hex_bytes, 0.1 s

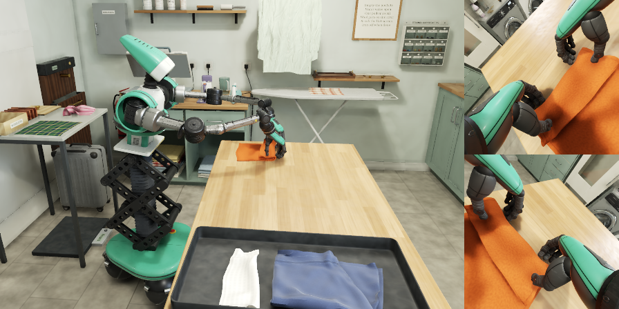R 203 709 1811, -20 98 7, 95 18 24, 38, tips 15 20 124, 21 73 125, 4 73 125, -13 74 122, -28 76 109. L 217 709 1966, -22 98 -2, -86 -18 47, 39, tips 15 -19 125, 21 -73 125, 4 -73 125, -12 -73 122, -28 -76 109. Base. Camera 879, 0 37 93, 100 0 0

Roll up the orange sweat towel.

8007E1800800800800AE98008008008008008008007F08008007EF8008007EF80080780880F8187F37FBAE38027ED801800816800800810800800811800800811800800800800
